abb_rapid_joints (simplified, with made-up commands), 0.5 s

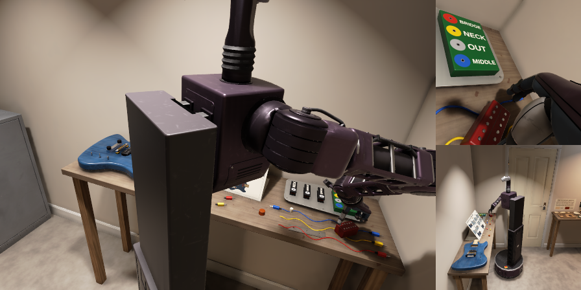R joints 79 27 -125 90 30 -56 113, 536 -120 63, 0 0 -100, 97 -24 0, 81, tips 13 -8 104, 20 87 105, 5 87 106, -8 34 55, -18 33 50. Torso joints 837. Base. Camera -259 -413 657, 50 75 -44, 85 -53 7
MoveAbsJ [78.5,27.4,-125.5,89.7,30.4,-55.8,113.3], v10, fine, tool0;
g_MoveTo 80.6;
Set_thumb [13.0,-8.1,103.7];
Set_index [20.5,87.2,104.7];
Set_middle [5.3,86.9,105.8];
Set_ring [-8.3,34.0,55.3];
Set_little [-18.0,32.7,50.2];
Set_torso [836.7];
Set_base [0.0,0.0,0.0];

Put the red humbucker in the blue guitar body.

MoveAbsJ [72.7,26.8,-121.9,84.6,27.3,-54.7,111.5], v60, fine, tool0;
Set_middle [5.2,87.5,105.8];
Set_ring [-8.3,34.4,55.1];
Set_little [-17.8,32.7,49.8];
